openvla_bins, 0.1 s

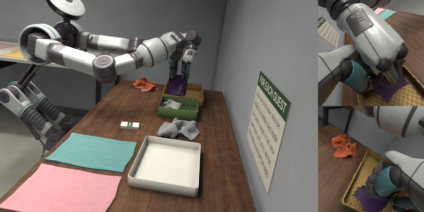R 82 -194 1857, -10 94 32, 14 -31 94, 0, tips 18 45 154, 30 60 154, 6 65 154. L 159 -183 1845, -10 94 34, 15 -32 94, 0, tips 21 -44 153, 30 -64 155, 6 -62 154. Base. Camera 1402, 9 -94 -33

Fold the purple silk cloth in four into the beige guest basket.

128 128 128 128 128 128 1 128 128 128 128 128 128 128 128 128 128 128 128 128 128 128 0 128 128 128 128 128 128 128 128 128 128 128 128
